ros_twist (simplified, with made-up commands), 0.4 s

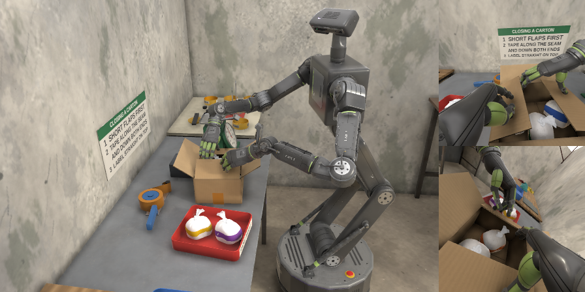R 572 44 150, 5 13 -99, 29 95 14, 96, tips 13 -30 111, 21 121 114, 4 117 115, -12 124 110, -29 121 89. L 498 166 175, 18 -57 -80, -98 -11 -14, 0, tips 18 -60 117, 20 -91 128, 4 -47 122, -13 -72 122, -28 -73 109. Base. Camera 567 1552 959, -1 -89 -45, -100 4 -5

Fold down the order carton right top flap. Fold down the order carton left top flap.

right_twist: {linear: {x: 0.004, y: 0.002, z: -0.051}, angular: {x: -0.17, y: 0.06, z: 0.07}}
right_gripper: {position: 0.096}
right_thumb: {thumb_x: 0.002, thumb_y: -0.007, thumb_z: -0.003}
right_index: {index_x: 0.000, index_y: 0.007, index_z: -0.004}
right_middle: {middle_x: 0.001, middle_y: 0.015, middle_z: -0.005}
right_ring: {ring_x: 0.000, ring_y: 0.000, ring_z: 0.000}
right_little: {little_x: 0.000, little_y: 0.000, little_z: 0.000}
left_twist: {linear: {x: -0.004, y: -0.017, z: -0.036}, angular: {x: 0.10, y: 0.08, z: 0.00}}
left_gripper: {position: 0.000}
left_thumb: {thumb_x: 0.000, thumb_y: 0.000, thumb_z: 0.000}
left_index: {index_x: 0.000, index_y: 0.000, index_z: 0.000}
left_middle: {middle_x: 0.000, middle_y: 0.000, middle_z: 0.000}
left_ring: {ring_x: 0.000, ring_y: 0.003, ring_z: 0.000}
left_little: {little_x: 0.000, little_y: 0.000, little_z: 0.000}
cmd_vel: {linear: {x: 0.000, y: -0.001}, angular: {z: -0.001}}
